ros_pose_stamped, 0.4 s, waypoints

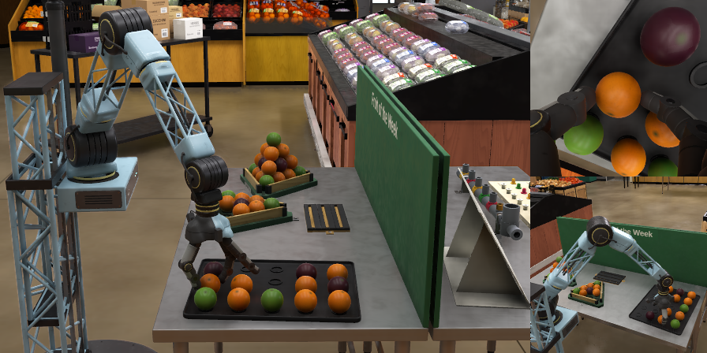R 435 -543 51, 0 0 -100, 88 47 0, 49, tips 0 -38 176, 30 122 159, 0 35 178, -30 118 163. Base. Camera 487 -2325 845, 5 96 -28, 100 -5 -1
pose: {position: {x: 0.4350, y: -0.5425, z: 0.0508}, orientation: {x: 0.516, y: 0.857, z: 0.001, w: 0.001}}
gripper: {position: 0.0494}
thumb: {thumb_x: 0.0000, thumb_y: -0.0378, thumb_z: 0.1760}
index: {index_x: 0.0303, index_y: 0.1221, index_z: 0.1594}
middle: {middle_x: 0.0000, middle_y: 0.0349, middle_z: 0.1779}
ring: {ring_x: -0.0303, ring_y: 0.1184, ring_z: 0.1625}
base: {forward: 0.0000, left: 0.0000, turn_left: 0.000}

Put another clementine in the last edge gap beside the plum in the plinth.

pose: {position: {x: 0.4350, y: -0.5407, z: 0.0727}, orientation: {x: 0.516, y: 0.857, z: 0.001, w: 0.001}}
gripper: {position: 0.0344}
thumb: {thumb_x: 0.0000, thumb_y: -0.0322, thumb_z: 0.1752}
index: {index_x: 0.0303, index_y: 0.1080, index_z: 0.1695}
middle: {middle_x: 0.0000, middle_y: 0.0230, middle_z: 0.1756}
ring: {ring_x: -0.0303, ring_y: 0.1098, ring_z: 0.1694}
base: {forward: -0.0001, left: 0.0000, turn_left: 0.000}
